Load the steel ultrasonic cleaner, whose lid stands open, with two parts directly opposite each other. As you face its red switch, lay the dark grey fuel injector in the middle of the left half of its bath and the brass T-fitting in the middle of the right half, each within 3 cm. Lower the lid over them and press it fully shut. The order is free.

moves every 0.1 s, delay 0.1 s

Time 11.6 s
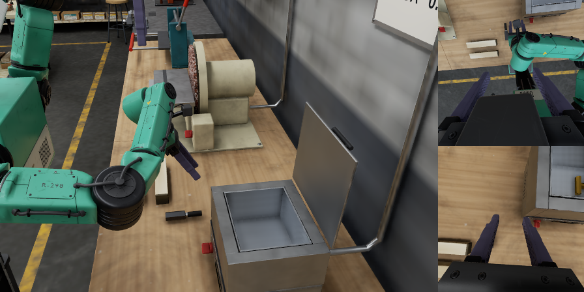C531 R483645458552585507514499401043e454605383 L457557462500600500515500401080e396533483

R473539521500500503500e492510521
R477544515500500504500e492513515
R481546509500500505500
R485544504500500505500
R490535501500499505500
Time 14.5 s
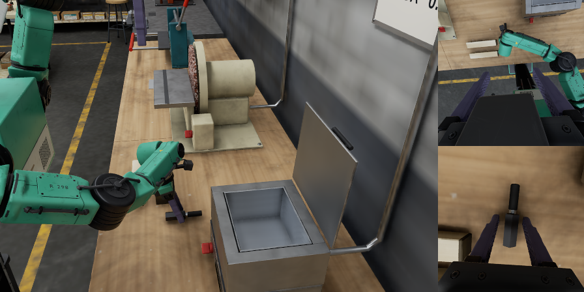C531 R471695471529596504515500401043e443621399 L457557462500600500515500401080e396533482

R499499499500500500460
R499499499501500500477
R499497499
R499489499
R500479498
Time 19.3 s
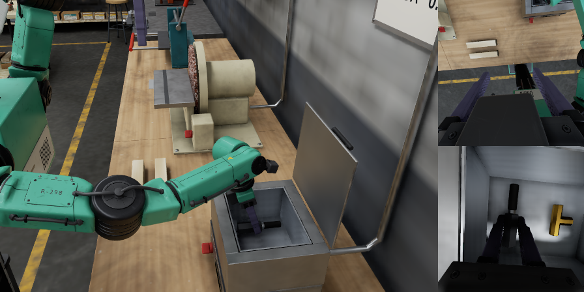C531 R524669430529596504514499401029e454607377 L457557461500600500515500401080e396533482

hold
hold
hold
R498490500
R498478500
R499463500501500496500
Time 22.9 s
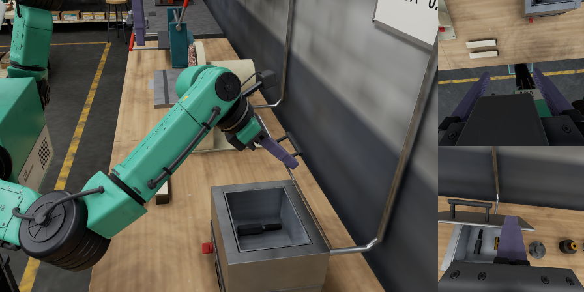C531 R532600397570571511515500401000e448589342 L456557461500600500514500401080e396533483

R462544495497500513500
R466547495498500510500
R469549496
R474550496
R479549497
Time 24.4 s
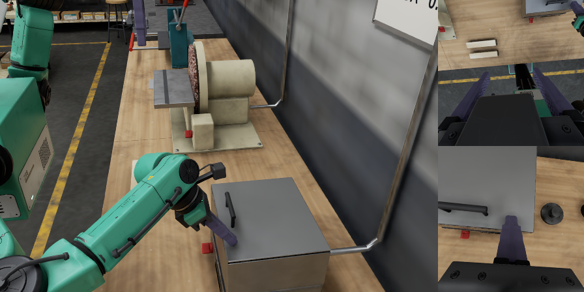C531 R507644393559581509515500401000e434602327 L457557461500600500515500401080e396533483

R494497499
R492488499499500502540
R490472499500500501540
R485462498500500501540
R481457498500500500540
R480459498500500500540
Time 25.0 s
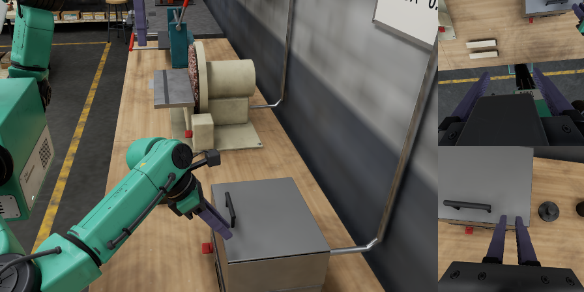C531 R503634392557582509515500401031e434599326 L457557461500600500515500401080e396533482

R484468498500500500540
R489479499
R494489500
hold
hold
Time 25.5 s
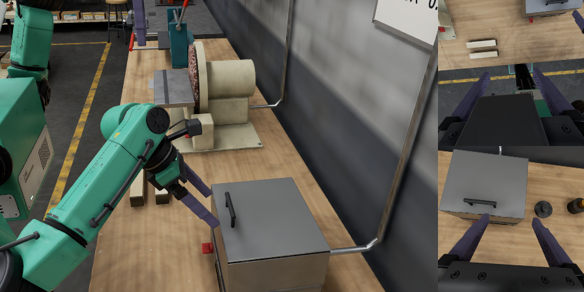C531 R496620392557582509515500401080e433595325 L457557461500600500515500401080e396533482

hold
hold
hold
hold
hold
R499499501
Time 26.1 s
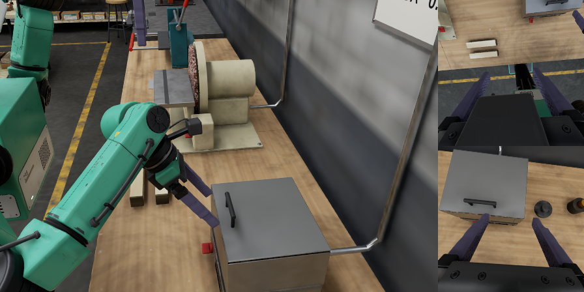C531 R496620392557582509515500401080e433595325 L457557461500600500515500401080e396533482

hold
R498499501
hold
hold
hold
hold
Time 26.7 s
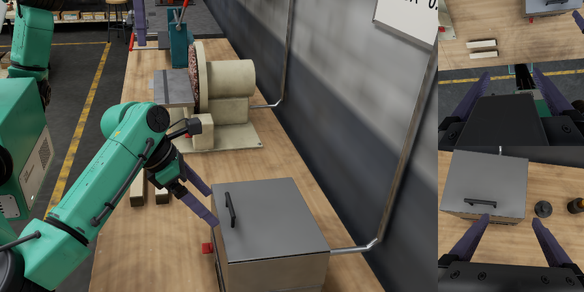C531 R496620392557582509515500401080e433595325 L457557461500600500515500401080e396533482

hold
hold
hold
hold
hold
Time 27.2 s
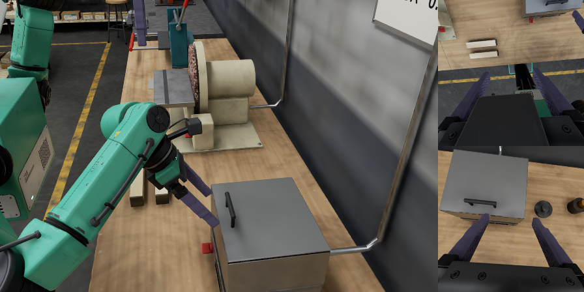C531 R496620392557582509515500401080e433595325 L457557461500600500515500401080e396533482

done
